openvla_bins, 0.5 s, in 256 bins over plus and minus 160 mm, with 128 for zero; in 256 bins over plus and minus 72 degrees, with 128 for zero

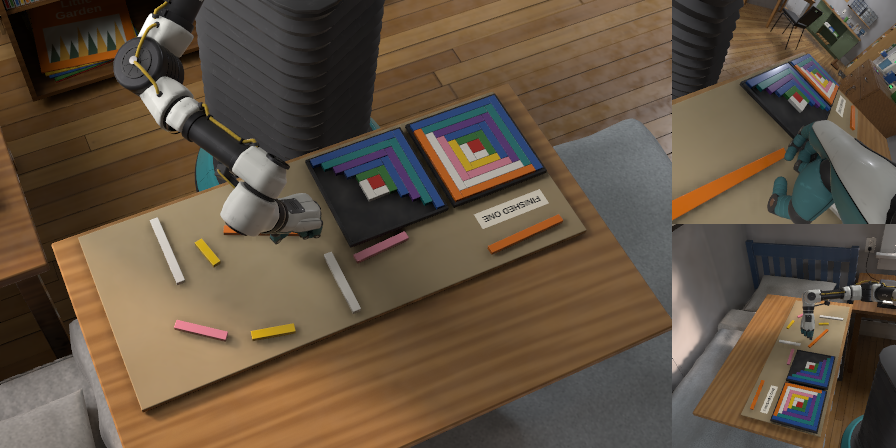R -77 14 1745, -4 51 86, 80 -50 33, 13, tips 18 28 107, 17 66 108, 7 44 74, -10 40 66, -22 39 59. Base. Camera 1563, 4 -51 -86

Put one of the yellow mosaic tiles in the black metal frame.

31 146 126 128 127 126 34 128 128 128 128 128 128 128 128 128 128 128 128 128 128 128 128 128 128
